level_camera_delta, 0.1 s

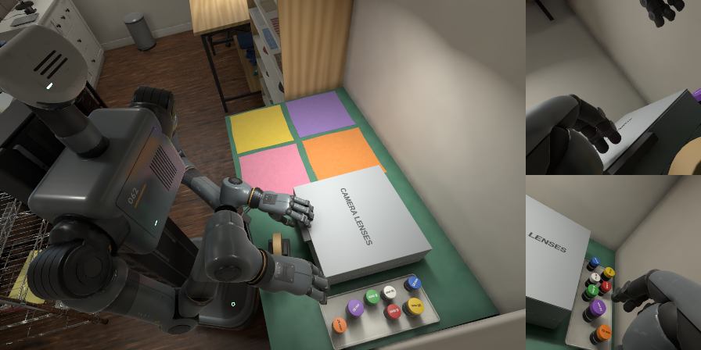R -9 613 151, 0 100 0, 99 0 -13, 96, tips 17 -13 122, 29 106 124, 6 107 125, -18 107 121. L 13 730 346, 61 77 -19, -73 64 23, 50, tips 17 -13 124, 27 -80 125, 6 -80 125, -16 -80 121. Base. Camera 1599, -11 80 59, 99 13 0

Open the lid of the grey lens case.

R500500500 L511500498500500500495t500498500i500503500m500502500r500502500
